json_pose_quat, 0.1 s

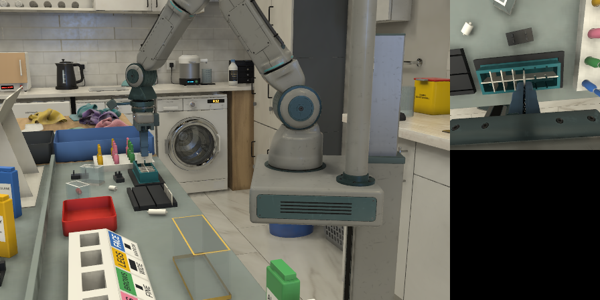R 497 -68 78, 0 0 -100, 40 -92 0, 1. Base. Camera 110 1258 381, 11 -97 -21, -99 -11 -1
{"arm": {"position": [0.497, -0.068, 0.078], "rotation": [0.001, 0.979, 0.204, 0.001], "gripper": 0.001}, "base": [0.000, 0.000, 0.000]}

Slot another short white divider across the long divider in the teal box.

{"arm": {"position": [0.498, -0.068, 0.076], "gripper": 0.000}}
